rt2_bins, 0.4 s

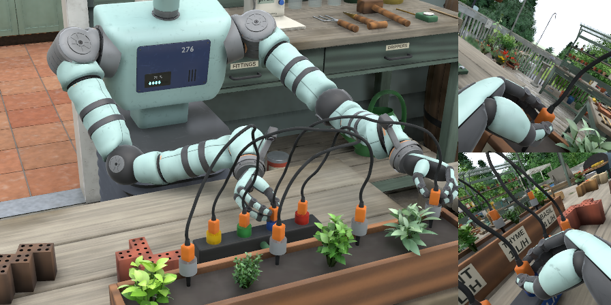R 680 9 67, 89 32 -33, 34 -94 2, 14, tips 17 27 103, 23 54 106, 7 54 106. L 844 240 137, 76 -61 -23, -63 -77 -5, 14, tips 17 -27 104, 21 -55 107, 7 -54 106. Camera 1627 -473 684, -84 35 -42, 38 92 1

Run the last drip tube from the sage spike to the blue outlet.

0 93 126 148 129 126 128 111 126 114 129 127 140 128 128 141 128 95 143 147 128 127 128 109 126 143 129 127 116 127 128 114 128
